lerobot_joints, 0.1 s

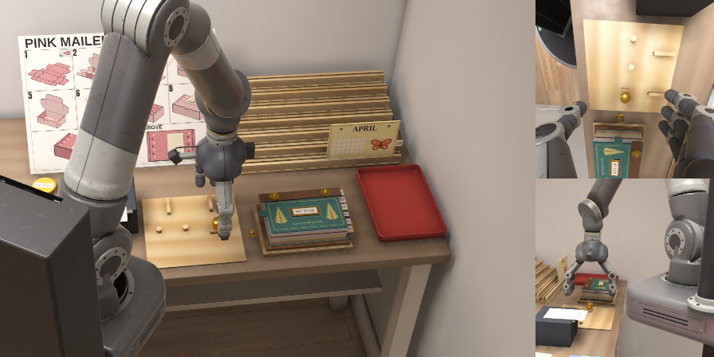R joints 20 17 13 130 -17 39 -44, 452 -51 88, 0 0 -100, 83 55 0, 127, tips 0 -76 176, 30 74 178, 0 74 178, -30 74 178. Torso joints 687. Base. Camera -728 -589 1363, 69 26 -68, 40 -91 6
{"j1.pos": 19.7, "j2.pos": 16.8, "j3.pos": 13.2, "j4.pos": 130.5, "j5.pos": -16.9, "j6.pos": 38.6, "j7.pos": -44.5, "grip.pos": 83, "thumb_x.pos": 0.0, "thumb_y.pos": -76.4, "thumb_z.pos": 175.8, "index_x.pos": 30.3, "index_y.pos": 74.2, "index_z.pos": 178.1, "middle_x.pos": 0.0, "middle_y.pos": 74.0, "middle_z.pos": 178.4, "ring_x.pos": -30.3, "ring_y.pos": 74.3, "ring_z.pos": 178.1, "t1.pos": 686.9, "forward.pos": 0.0, "left.pos": 0.0, "turn_left.pos": 0.0}

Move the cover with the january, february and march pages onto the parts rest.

{"j1.pos": 20.7, "j2.pos": 15.9, "j3.pos": 13.4, "j4.pos": 129.2, "j5.pos": -16.9, "j6.pos": 41.2, "j7.pos": -46.8, "grip.pos": 84, "thumb_x.pos": 0.0, "thumb_y.pos": -76.8, "thumb_z.pos": 175.4, "index_x.pos": 30.3, "index_y.pos": 74.6, "index_z.pos": 178.5, "middle_x.pos": 0.0, "middle_y.pos": 74.4, "middle_z.pos": 178.3, "ring_x.pos": -30.3, "ring_y.pos": 74.0, "ring_z.pos": 178.3, "t1.pos": 686.9, "forward.pos": 0.0, "left.pos": 0.0, "turn_left.pos": 0.0}
